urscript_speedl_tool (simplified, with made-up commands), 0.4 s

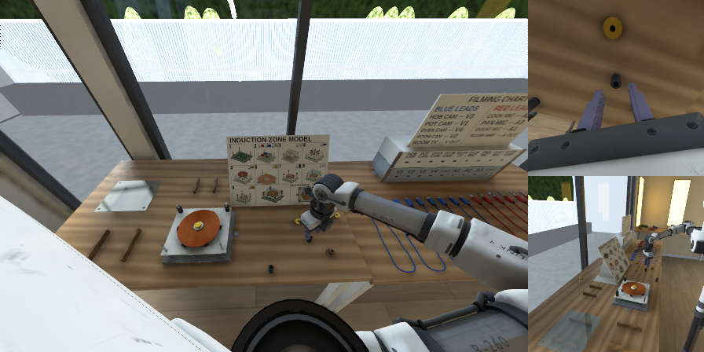R 171 566 319, 0 100 -1, 85 1 53, 36. Base. Camera 629, 0 68 73, 100 0 0

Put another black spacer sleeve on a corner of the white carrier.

speedl(in_tool([0.000, 0.001, 0.084, 0.00, 0.00, 0.00]), a=5)
rq_move(171)
set_base([0.000, 0.000, 0.000])
